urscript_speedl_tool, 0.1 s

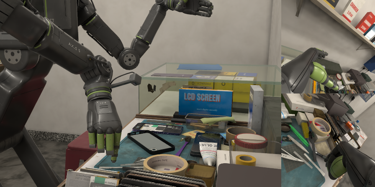R -70 304 700, 1 100 0, 29 0 -96, 0, tips 21 44 80, 18 48 125, 6 44 74, -10 40 66, -22 39 60. L 195 -69 1191, -6 32 -94, -99 8 9, 96, tips 15 12 123, 21 -106 124, 4 -106 125, -13 -107 122, -28 -104 102. Base. Camera 349, 0 21 98, 100 1 0

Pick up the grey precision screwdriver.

speedl(in_tool([-0.035, 0.088, -0.074, 0.00, 0.00, 0.00]), a=5) # right
rq_move(255) # right
set_thumb([0.000, 0.000, 0.000]) # right
set_index([0.000, 0.000, 0.000]) # right
set_middle([0.000, 0.000, 0.000]) # right
set_ring([0.000, 0.000, 0.000]) # right
set_little([0.000, 0.000, 0.000]) # right
speedl(in_tool([0.002, 0.001, 0.003, 0.00, 0.00, 0.00]), a=5) # left
rq_move(0) # left
set_thumb([0.000, 0.000, 0.000]) # left
set_index([0.000, 0.000, 0.000]) # left
set_middle([0.000, 0.000, 0.000]) # left
set_ring([0.000, 0.000, 0.000]) # left
set_little([0.000, 0.000, 0.000]) # left
set_base([0.000, 0.000, 0.00])
